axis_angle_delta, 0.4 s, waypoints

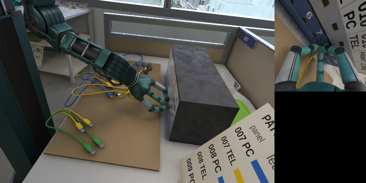R 490 -39 55, 82 -4 -57, 24 -88 41, 5, tips 0 -15 149, 4 2 145, -11 6 149. Base. Camera 395 -535 442, -2 82 -57, 100 7 7

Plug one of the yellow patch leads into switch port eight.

position: 0.9 -0.1 -0.2; rotation: -0.16 0.98 -0.12 0.4; gripper: 2.0; thumb: 0.0 2.4 -1.5; index: -2.3 -1.4 -2.0; middle: 3.1 -1.8 -2.7
base: 0.0 0.0 0.0
